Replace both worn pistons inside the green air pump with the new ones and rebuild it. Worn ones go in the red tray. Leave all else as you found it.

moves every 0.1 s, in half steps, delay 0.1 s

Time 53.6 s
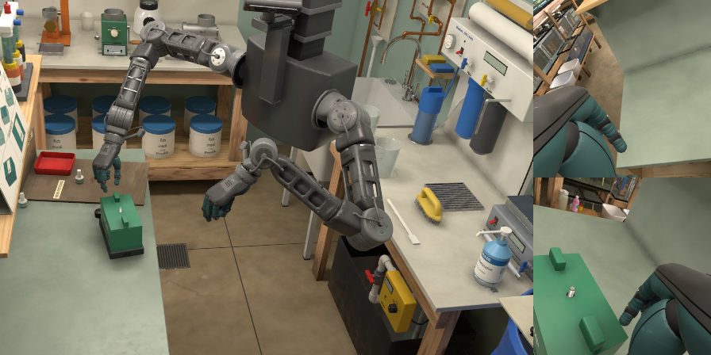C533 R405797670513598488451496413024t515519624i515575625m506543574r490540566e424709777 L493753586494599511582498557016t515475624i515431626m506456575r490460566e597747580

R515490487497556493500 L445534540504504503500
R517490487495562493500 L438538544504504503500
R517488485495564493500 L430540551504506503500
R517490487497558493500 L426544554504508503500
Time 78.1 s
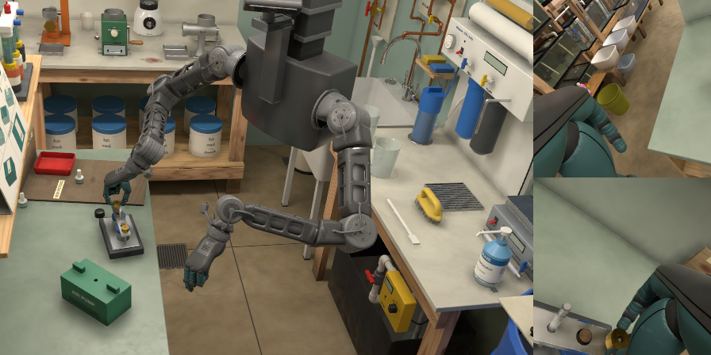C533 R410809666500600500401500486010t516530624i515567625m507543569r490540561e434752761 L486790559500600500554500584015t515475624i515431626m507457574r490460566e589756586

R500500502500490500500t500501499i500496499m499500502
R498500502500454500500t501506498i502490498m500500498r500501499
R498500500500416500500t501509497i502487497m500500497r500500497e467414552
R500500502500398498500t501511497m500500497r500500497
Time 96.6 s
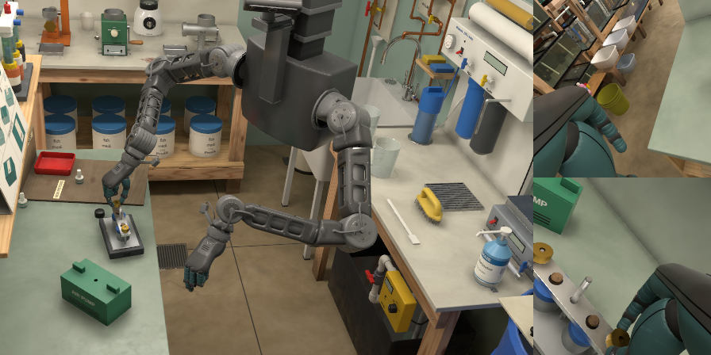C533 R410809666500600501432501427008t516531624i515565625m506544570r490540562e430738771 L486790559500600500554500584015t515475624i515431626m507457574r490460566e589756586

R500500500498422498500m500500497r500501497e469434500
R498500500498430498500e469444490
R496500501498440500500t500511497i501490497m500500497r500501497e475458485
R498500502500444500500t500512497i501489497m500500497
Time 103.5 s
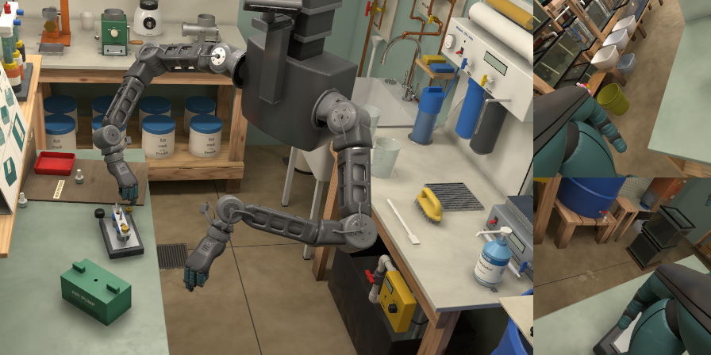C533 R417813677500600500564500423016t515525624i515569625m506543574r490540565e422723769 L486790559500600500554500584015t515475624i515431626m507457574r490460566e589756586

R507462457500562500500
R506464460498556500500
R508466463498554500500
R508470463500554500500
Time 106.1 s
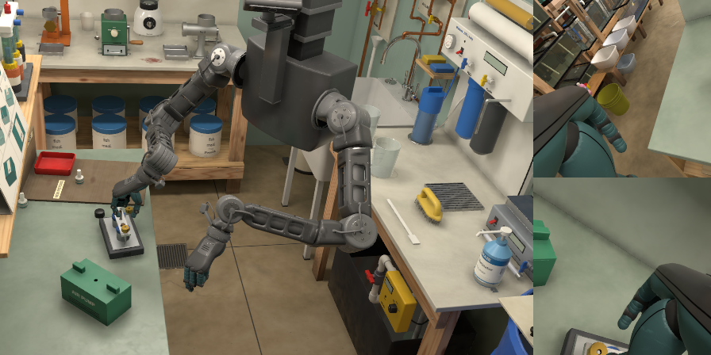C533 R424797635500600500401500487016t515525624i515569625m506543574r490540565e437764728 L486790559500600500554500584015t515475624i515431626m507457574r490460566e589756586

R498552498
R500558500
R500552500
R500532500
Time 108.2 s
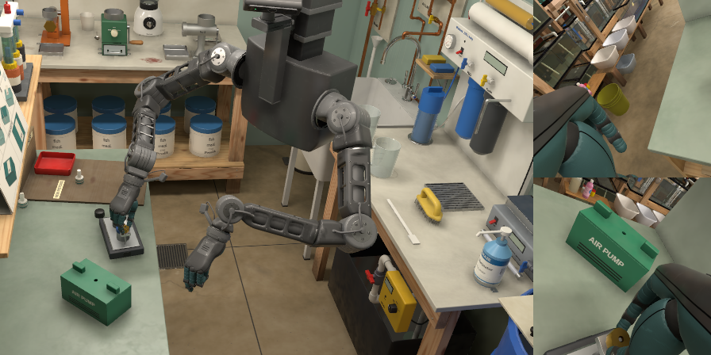C533 R423810635499600501467501406008t515531624i515564626m507543569r490540561e424747748 L486790559500600500554500584015t515475624i515431626m507457574r490460566e589756586

R502500500500428498500m500500497r500501497
R502500500500428498500
R500500500500428498500i503482494m500500497r500501498
R502500500500426498500
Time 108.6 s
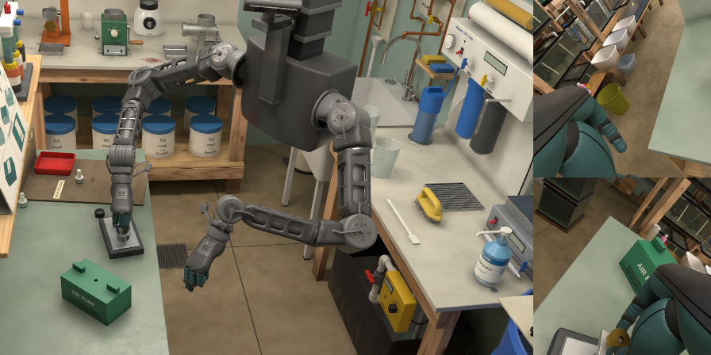C533 R423809635499600500522500402008t515531624i515564626m507543566r490541558e418739745 L486790559500600500554500584015t515475624i515431626m507457574r490460566e589756586

R502500500500418498500m500501498r500501499
R502500500500408500500
R502500500500402500500
R502500500500398498500
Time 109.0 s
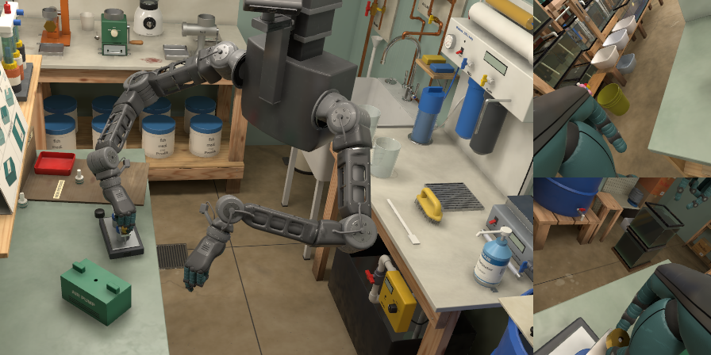C533 R423809635500600500574500432008t515531624i515563626m507544564r490542556e418740734 L486790559500600500554500584015t515475624i515431626m507457574r490460566e589756586

R502500500500394498500
R502500500500394500500e507488397
R502500500502396502500e506474401
R502500500502400502500
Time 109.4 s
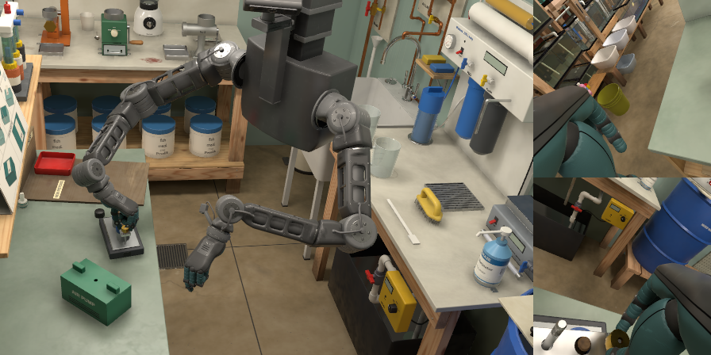C533 R424809635501600499600499503009t515529624i515562625m507544563r490542556e419740714 L486790559500600500554500584015t515475624i515431626m507457574r490460566e589756586

R502500500502434500500
R502500500502474500500
Ri503485495m500501499r500501499
hold
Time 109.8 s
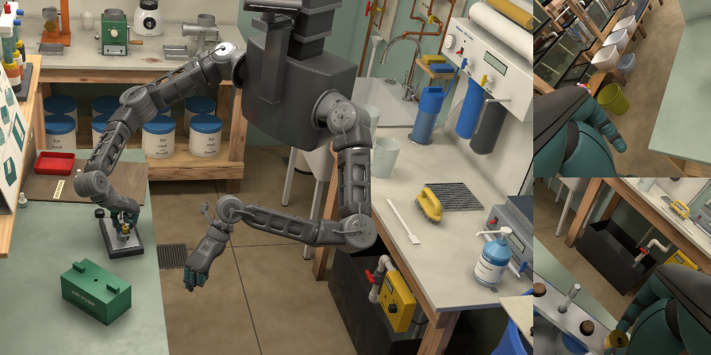C533 R424809635501600500587499549009t516529624i515562625m507544563r490542556e421737702 L486790559500600500554500584015t515475624i515431626m507457574r490460566e589756586

Rt501514496i502488496
Rt500505499i500495499m500499500r500500501
R500500500500508502500t500499500i499501500m500499501r500499501
R500502500500542502500t500497500i499503500
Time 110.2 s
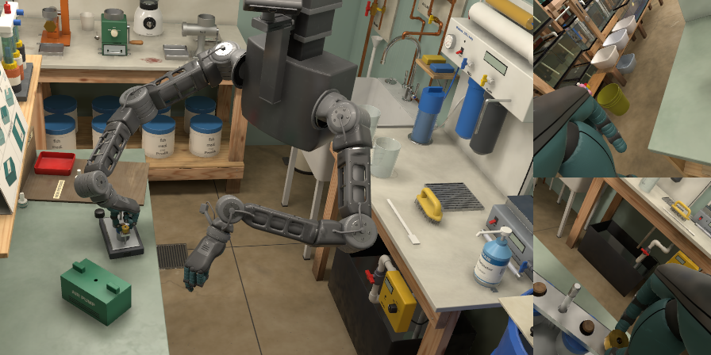C533 R424809635500600500587499549010t516528624i516562625m507545562r490543555e421737702 L486790559500600500554500584015t515475624i515431626m507457574r490460566e589756586

R500502500500582502500t500497500i499504500e484508566
R498502502500602500500i500503500
R498500502498606500500
R500500500498606502500i500501500m500500502r500499502
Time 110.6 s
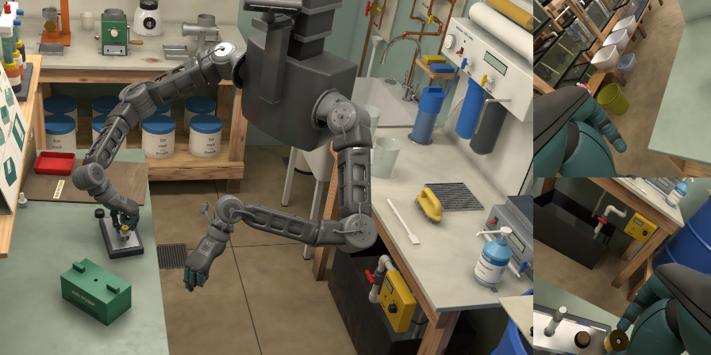C533 R424809635500600501600500502015t516525625i515566626m507544563r490542556e419739713 L486790559500600500554500584015t515475624i515431626m507457574r490460566e589756586

R500500500500606502500i500501500m500500506r500499505e493494601
R498500500498602500500t499501500m500498507r500498506
R498498500498596500500m499499507r500499506
R500500500498588502500m499500505r500499505
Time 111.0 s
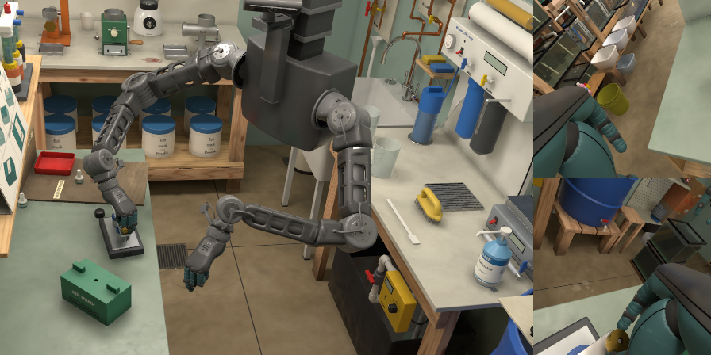C533 R423809635500600501573501432015t516525625i515568626m507544568r490541561e417739734 L486790559500600500554500584015t515475624i515431626m507457574r490460566e589756586

R502500500498582502500e508498551
R504500501498578500500e522524543
R504498499498580500500m500500501e541554537
R502498498500582500500m500500501e560578527
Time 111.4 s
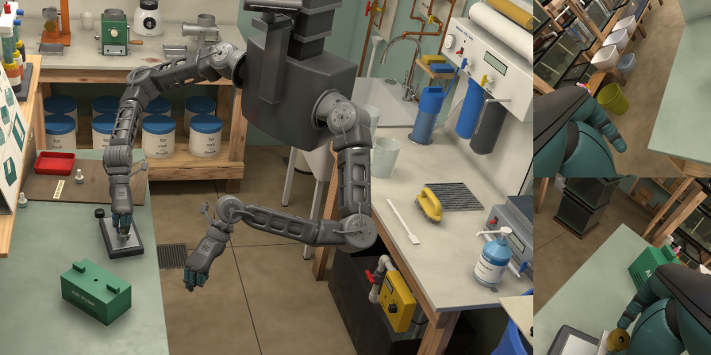C533 R424809635500600501520501402015t515526625i515568626m506543573r490540566e419739745 L486790559500600500554500584015t515475624i515431626m507457574r490460566e589756586

R498500500500588502500e571588513
R496502499500598502500
R498500500500604502500
R498498500500606502500
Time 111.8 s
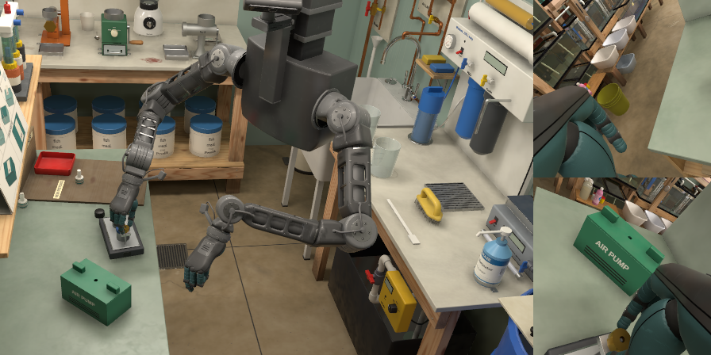C533 R424810635501600500456500410014t515526625i515568626m506543574r490540566e432756748 L486790559500600500554500584015t515475624i515431626m507457574r490460566e589756586

R498500500502606502500
R500502500502606502500
R502500500502586502500e551540423
R504500501502546500500
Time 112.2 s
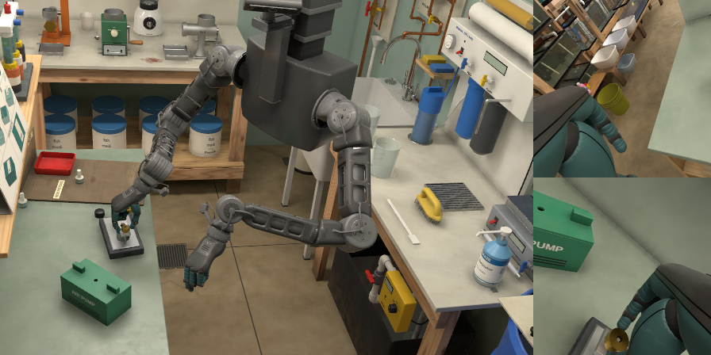C533 R423809635500600499406500467014t515526625i515568626m506543574r490540566e447770736 L486790559500600500554500584015t515475624i515431626m507457574r490460566e589756586

R500500500
hold
hold
hold
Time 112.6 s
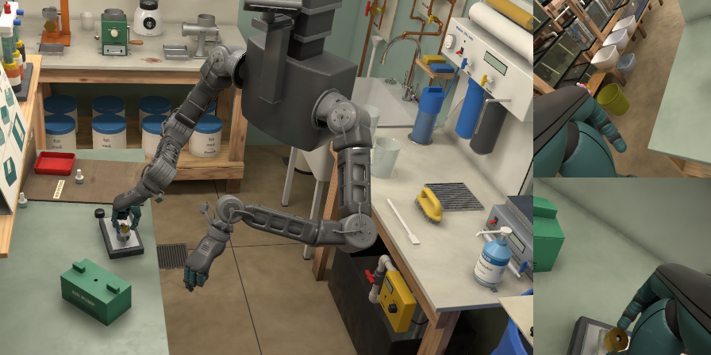C533 R423809635500600500401500487014t515526625i515568626m506543574r490540566e450773730 L486790559500600500554500584015t515475624i515431626m507457574r490460566e589756586

R500500500500498500500t500506500i500494500
R500500500500496500500
Rt500506500i500496500
R502500500500490500500t500503499i500495498
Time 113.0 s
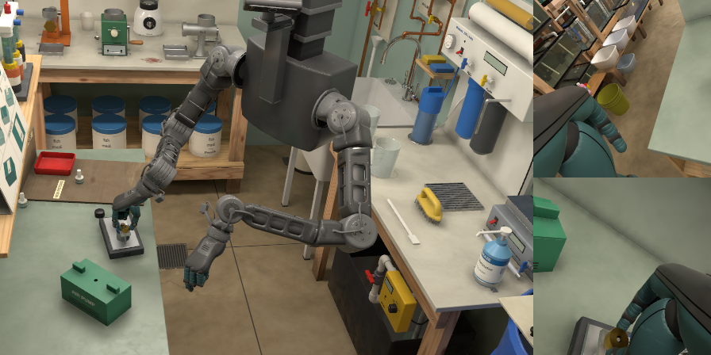C533 R423809635500600500401500486010t515529625i515566626m506543574r490540566e450772730 L486790559500600500554500584015t515475624i515431626m507457574r490460566e589756586

R502502500500454500500t501509497i502490497m500500498r500501498
R500502500500416498500t501513496i502484495m500500497r500500497
R500500500500398498500t501512496m500500497r500500497e435442576
R502500500500396498500t500513496i502484495m500500497r500500497
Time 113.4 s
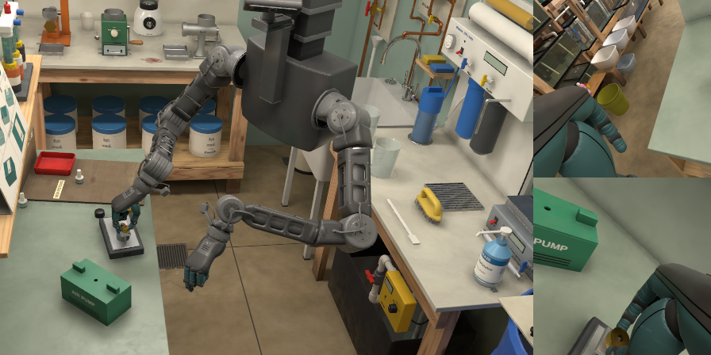C533 R423809635500600500416500446008t516531624i515564625m506543572r490540563e445769738 L486790559500600500554500584015t515475624i515431626m507457574r490460566e589756586

R502500500500396498500m500500497r500500497
R502500500498398498500m500500497
R502500500498406498500m500500497r500501497e440430512
R500500500498414498500
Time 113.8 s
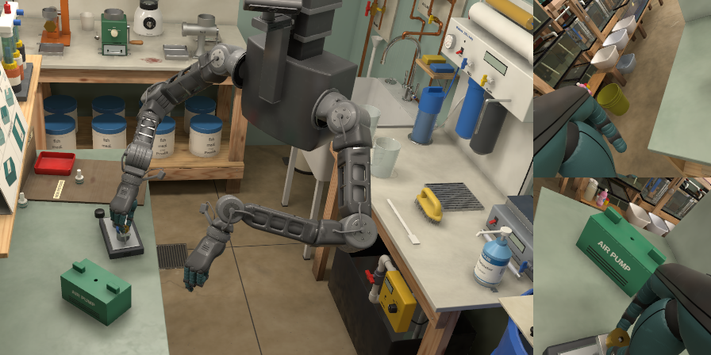C533 R423809635499600500476500403008t515531624i515564625m506544568r490540560e431754749 L486790559500600500554500584015t515475624i515431626m507457574r490460566e589756586

R502500498500418498500m500500497r500501497e452442478
R502500500500418498500e452442464
R500500500500416498500i502486496m500500497r500501498e467462454
R500500500500412498500
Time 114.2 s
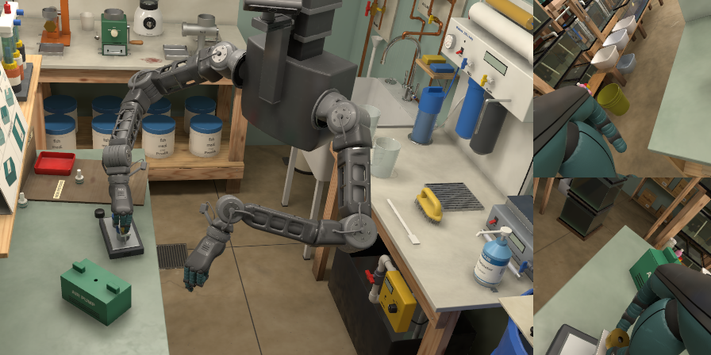C533 R423809635499600500536501407008t515531624i515563625m506544565r490542557e420741745 L486790559500600500554500584015t515475624i515431626m507457574r490460566e589756586

R502500500500408498500
R502500500500402498500m500501499r500501499
R502500500500398498500
R502500500500396500500
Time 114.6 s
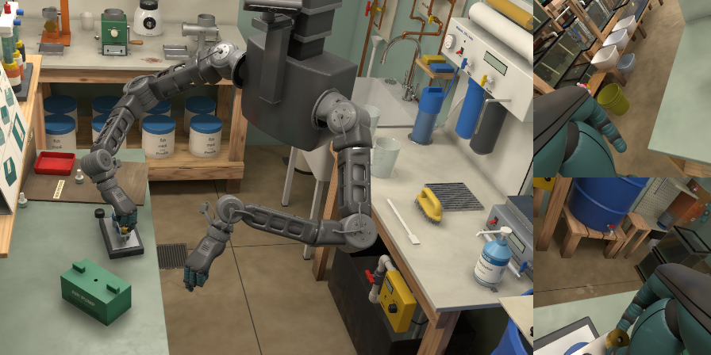C533 R423809635500600500588500452008t515531624i515563625m506544563r490543556e418741731 L486790559500600500554500584015t515475624i515431626m507457574r490460566e589756586

R502500500500394500500e505490397
R502502500502394500500
R502500500502396500500
R502500500502426500500
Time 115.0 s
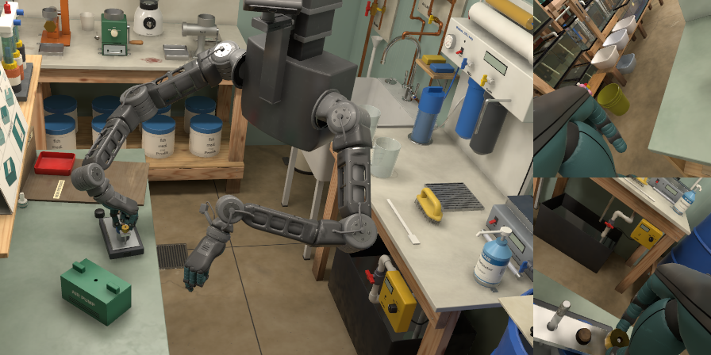C533 R423809635500600499596500527009t516530624i515563625m506545563r490543555e420740710 L486790559500600500554500584015t515475624i515431626m507457574r490460566e589756586

R502500500502468500500
hold
hold
Rt499513496i502488496
R500502500500510502500t500506499i501495499
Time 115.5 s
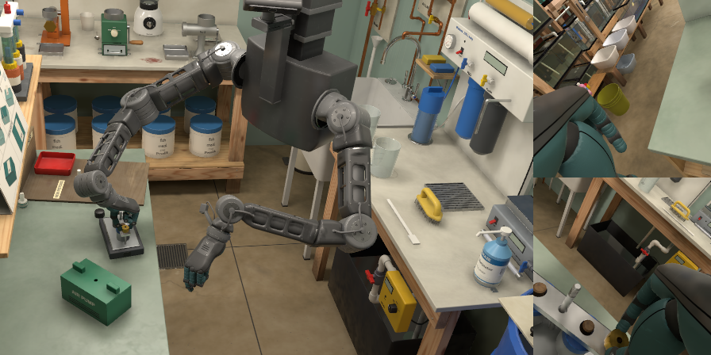C533 R423809635501600500587499549009t516530624i515563625m506545563r490543555e422739702 L486790559500600500554500584015t515475624i515431626m507457574r490460566e589756586

R500502500500546502500t500499500i500501500
R500502500500584502500t500497500i500503500e484510568
R500502500500602502500t500496500i499504500
R500500500500604500500
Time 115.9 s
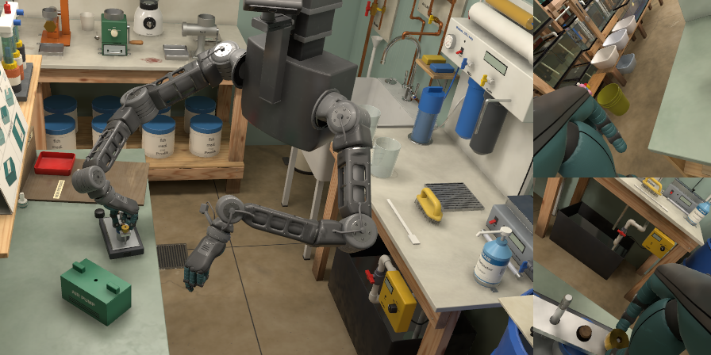C533 R423809635500600500598500519012t515528625i515565626m506545563r490543555e420740709 L486790559500600500554500584015t515475624i515431626m507457574r490460566e589756586

R500500500498606500500i500501500
R500500500498606502500t500500499i500501500m500501503r500498504e495496603
R500500502498602502500t499500500m500499506r500497506
R500498500498598500500r500498508
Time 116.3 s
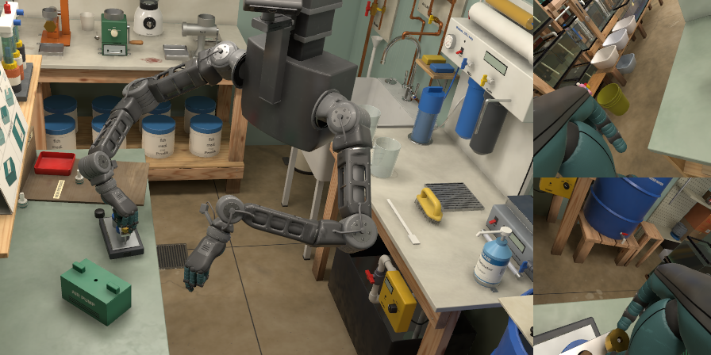C533 R423809635499600501583501445016t516525624i515567626m506545563r490543556e418741730 L486790559500600500554500584015t515475624i515431626m507457574r490460566e589756586

R502500500498590500500
R502500498498584502500m500498504r500500504e516508552
R502500498498582500500t500501500m500499504e534538544
R504500499498584500500r500500502e554568534
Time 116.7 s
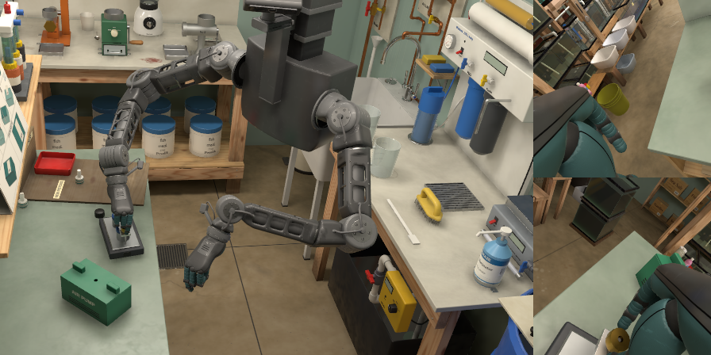C533 R423809635499600501530501405015t515525625i515568626m506543569r490541564e419740744 L486790559500600500554500584015t515475624i515431626m507457574r490460566e589756586

R502500498500586502500e575590522
R500500500500594502500m500501502e583592503
R498500502500602502500
R498500502500606502500
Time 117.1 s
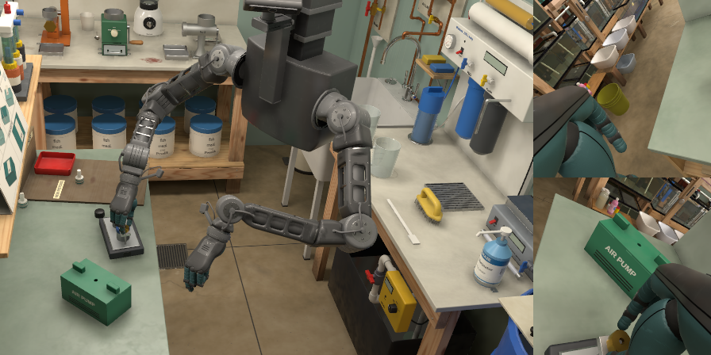C533 R424809635500600500467500406014t515526625i515568626m507542572r490541566e433757749 L486790559500600500554500584015t515475624i515431626m507457574r490460566e589756586

R498500500500606502500m500501501
R500500500502606500500
R502500500502604500500e563548411
R504500499502570500500
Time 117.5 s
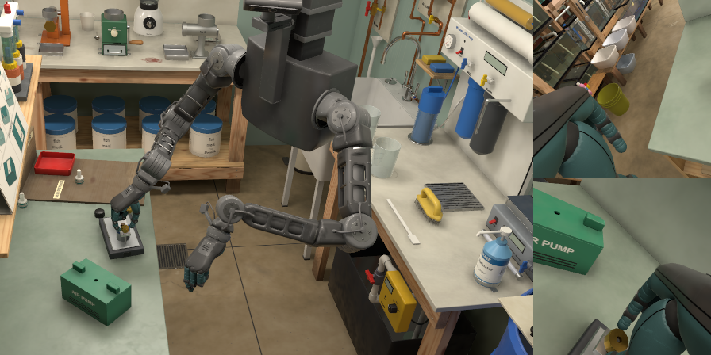C533 R423809635500600499410500456015t515526625i515568626m507543574r490541566e449771738 L486790559500600500554500584015t515475624i515431626m507457574r490460566e589756586

R504502499502530500500
hold
R500500500502500500500
Rt500504500i500495500
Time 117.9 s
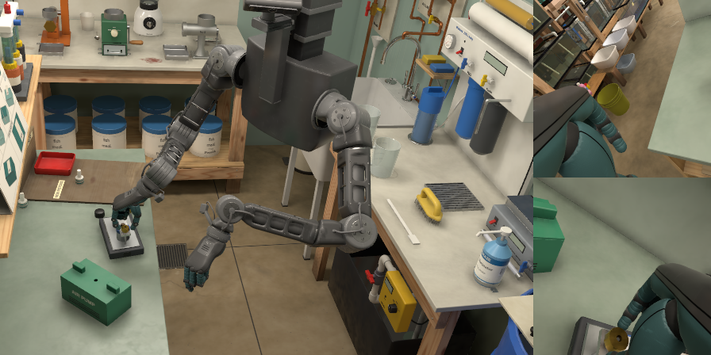C533 R423809635500600499401500487015t515526625i515568626m507544574r490541566e455775730 L486790559500600500554500584015t515475624i515431626m507457574r490460566e589756586

R500500500502498500500t500505500i500494500
R502502500500496500500t500505500i500494500
R502502500500496500500t500502499i500496499
R502502500500494500500t501507498i502491497m500500499r500500498
